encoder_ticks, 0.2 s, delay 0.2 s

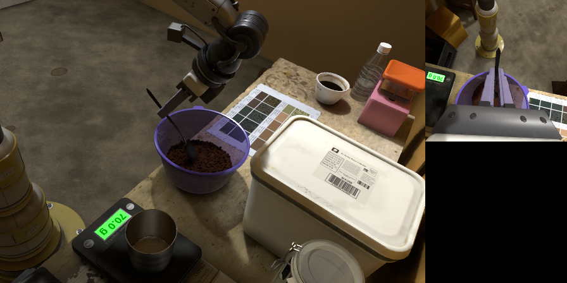R joints -18 63 3 46 5 100 8, 470 170 128, -53 -9 -85, -16 99 0, 7. Camera 792 -254 558, -32 65 -68, 82 55 14
1847,2767,2079,2572,2100,3184,2138,7

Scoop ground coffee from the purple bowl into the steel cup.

1847,2769,2093,2576,2094,3116,2132,0
